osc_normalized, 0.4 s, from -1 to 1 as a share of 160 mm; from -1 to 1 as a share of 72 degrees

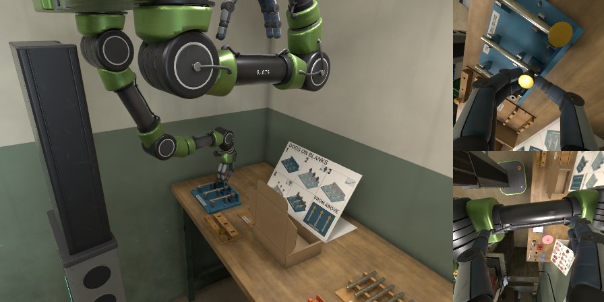R 261 -219 1630, 0 0 -100, 100 0 0, 126, tips 0 -75 146, 12 74 147, -12 74 147. L 581 299 943, -23 -7 -97, 93 29 -24, 17, tips 0 17 145, 12 -17 147, -12 -17 146. Base. Camera -189 -737 1642, 55 74 -39, 80 -60 0

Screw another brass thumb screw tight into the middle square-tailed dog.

[0.000, 0.000, 0.000, 0.000, 0.000, 0.000, -1.00, 0.000, 0.000, 0.000, 0.000, 0.000, 0.000, 0.000, 0.000, 0.000, -0.009, 0.002, -0.003, 0.002, -0.001, 0.220, 0.63, 0.000, 0.053, 0.006, 0.000, -0.063, 0.014, 0.000, -0.061, 0.015, 0.000, 0.000, 0.000]
